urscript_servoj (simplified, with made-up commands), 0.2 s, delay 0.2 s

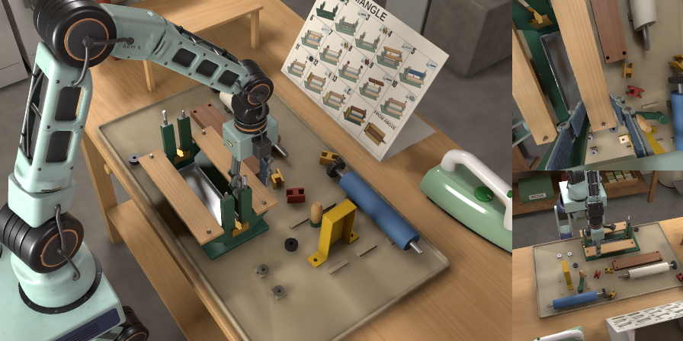R joints -16 20 -17 114 8 46 -95, 459 10 111, 0 0 -100, 100 0 0, 55. Torso joints 367. Base. Camera -9 -695 1112, 37 55 -75, 83 -56 0
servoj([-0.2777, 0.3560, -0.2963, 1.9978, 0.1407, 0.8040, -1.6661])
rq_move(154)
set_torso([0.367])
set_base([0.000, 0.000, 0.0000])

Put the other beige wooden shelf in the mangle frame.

rq_move(131)
set_base([0.000, 0.000, 0.0001])
